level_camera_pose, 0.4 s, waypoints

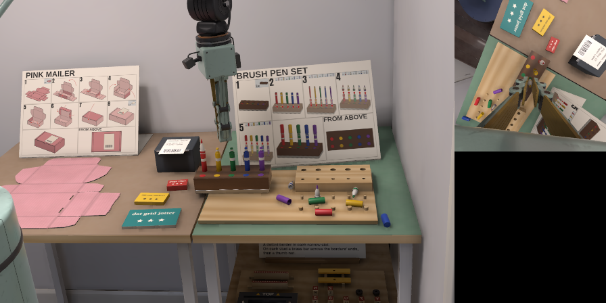R -58 564 1526, 2 100 -1, -22 1 98, 13. Base. Camera 1519, -3 38 93, 100 9 0
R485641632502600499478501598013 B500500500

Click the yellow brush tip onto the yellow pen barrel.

R480644634500600500476500597000
